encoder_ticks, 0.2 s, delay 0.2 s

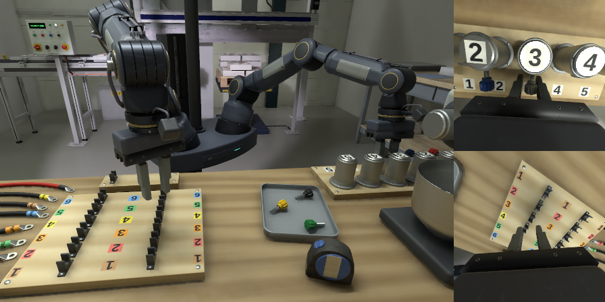R joints 28 29 12 67 -25 79 -14, 505 -450 961, 0 0 -100, 0 -100 0, 27. L joints -7 61 -2 40 -14 73 -26, 691 151 898, 14 -11 -98, -56 -83 1, 26. Torso joints 445. Camera 914 -627 1231, -69 59 -41, 65 76 1
2362,2381,2180,2811,1760,2944,1886,27,1970,2742,2029,2499,1893,2879,1749,26,445

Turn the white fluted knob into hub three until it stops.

2365,2376,2180,2817,1762,2942,1885,27,1956,2724,2025,2529,1888,2869,1766,25,445
